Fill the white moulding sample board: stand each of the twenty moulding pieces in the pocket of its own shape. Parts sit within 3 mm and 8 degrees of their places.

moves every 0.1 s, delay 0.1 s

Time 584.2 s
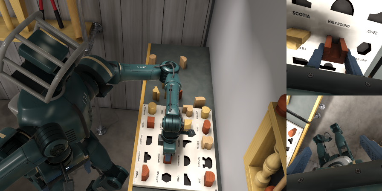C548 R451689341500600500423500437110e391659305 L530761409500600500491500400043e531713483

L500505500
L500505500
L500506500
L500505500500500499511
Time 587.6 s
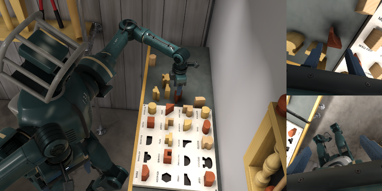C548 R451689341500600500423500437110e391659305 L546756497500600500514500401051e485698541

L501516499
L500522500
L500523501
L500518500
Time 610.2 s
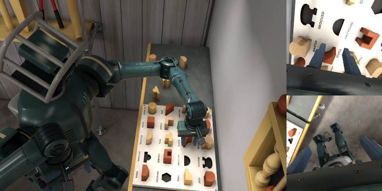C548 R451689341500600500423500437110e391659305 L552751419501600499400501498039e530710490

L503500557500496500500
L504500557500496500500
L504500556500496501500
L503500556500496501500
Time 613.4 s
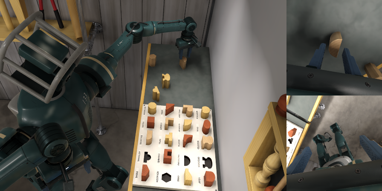C548 R451689341500600500423500437110e391659305 L562760564500600499408500462039e492699537

L500518500
L500511500
L500505500500500499500
hold
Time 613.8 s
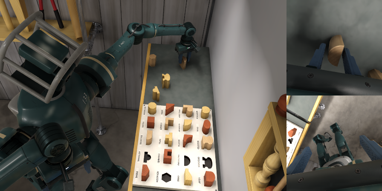C548 R451689341500600500423500437110e391659305 L562767564500600499408500462039e493700537

hold
L500500500500500500472
hold
hold
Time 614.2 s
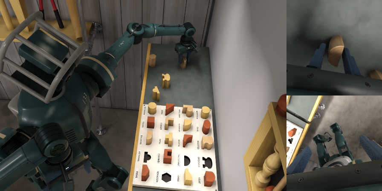C548 R451689341500600500423500437110e391659305 L562767564501600499408500462034e493700537

hold
hold
hold
L500497500
L500485498500501500500
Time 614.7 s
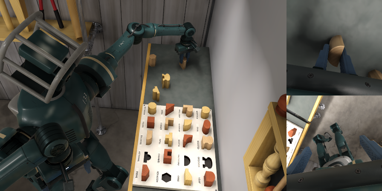C548 R451689341500600500423500437110e391659305 L562767564501600499408500462024e493700537

L500471493500502500500
L499461483500503500500
L499458471500504500500
L498463461500504500500e488499506
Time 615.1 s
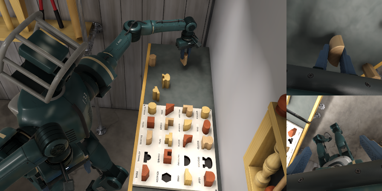C548 R451689341499600500423500437110e391659305 L561754559501600500406501465024e490698538

L497471453499504500500e491500504
L497480448499505501500
L497487445500505501500
L498491444499504500500
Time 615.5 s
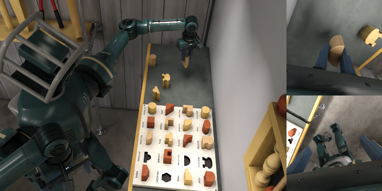C548 R451689341499600500423500437110e391659305 L560743539501600500404500472024e485697540

L497494443499504500500
L497497443499504500500
L497500443499505501500
L497501443499505501500
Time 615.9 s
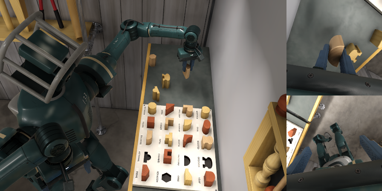C548 R451689341499600500423500437110e391659305 L559740514501600500403501477024e487697539

L497500443500504500500
L497500444500504500500
L497500443499505500500
L497500443499505500500
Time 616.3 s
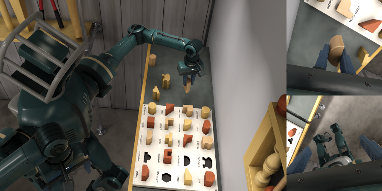C548 R451689341500600500423500437110e391659305 L557740490501600500401501484024e496700535

L497500444500504500500
L497500444500504500500e533507473
L497500444500504500500e532505469
L496500444499504500500e531505466
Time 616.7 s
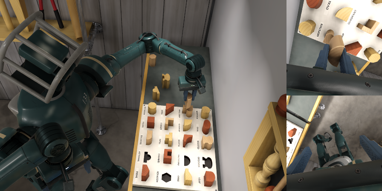C548 R451689341500600500423500437110e391659305 L556740466501600500400501490024e509704525

L496501443499504501500
L497500444500505500500
L497500444500505500500
L497501444499504500500
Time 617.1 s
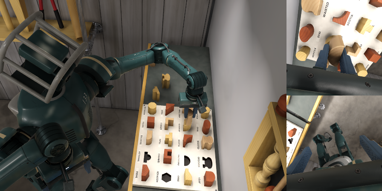C548 R451689341499600500423500437110e391659305 L554740441500600500400500497024e522707509

L497503444499504500500e519498456
L497510446500504500500e515495458
L497517449500504500500e512499458
L497529459500505500500
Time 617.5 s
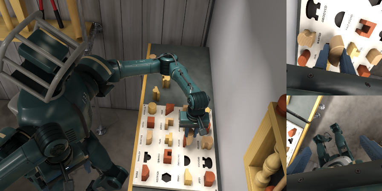C548 R451689341500600500423500437110e391659305 L552743417500600500400500503024e531707489

L498536472499504499500
L499532485499503499500
L500523494
L500513499500501500500
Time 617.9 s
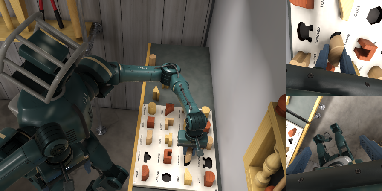C548 R451689341500600500423500437110e391660305 L552756407501600500400501509024e532711479

hold
hold
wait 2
L500502500
L500504500
